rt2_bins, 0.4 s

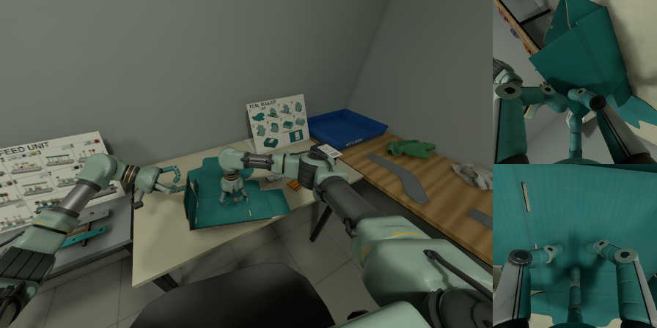R 569 -81 817, 5 -1 -100, 51 86 2, 42, tips 0 -29 145, 27 11 145, -25 15 146. L 560 105 950, -9 -84 -54, 6 54 -84, 12, tips 0 -4 145, 17 -9 109, -17 -9 109. Base. Camera 107 -19 1411, 74 -20 -65, -25 -97 0

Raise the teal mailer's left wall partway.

0 128 128 128 128 128 128 181 128 128 128 111 135 128 128 128 128 127 114 126 127 128 128 223 128 124 125 128 128 128 129 127 128 128 128 128
